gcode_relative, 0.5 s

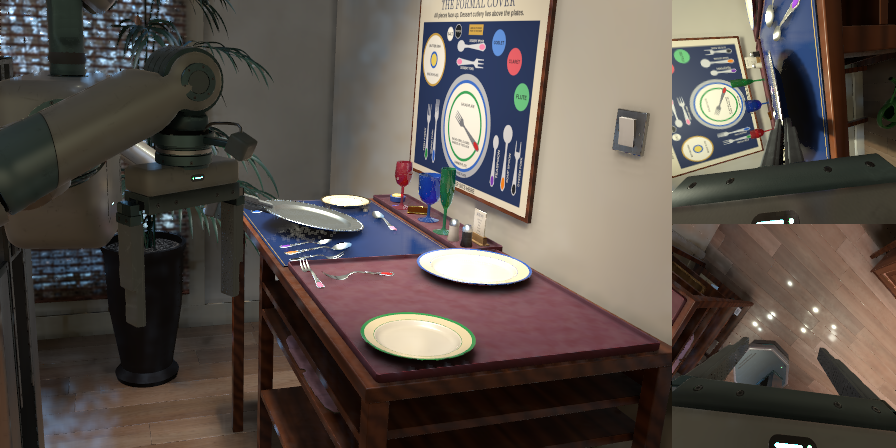R 274 -550 222, 0 0 -100, -77 -64 0, 128. L 460 561 63, 95 7 -30, -29 -2 -96, 3. Base. Camera 305 -1357 532, 17 95 -26, 98 -17 4

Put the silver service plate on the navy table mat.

T2 G91 G1 X0.2 Y0.4 Z-0.1 A0.1 B0.3 C0.0 S91.9
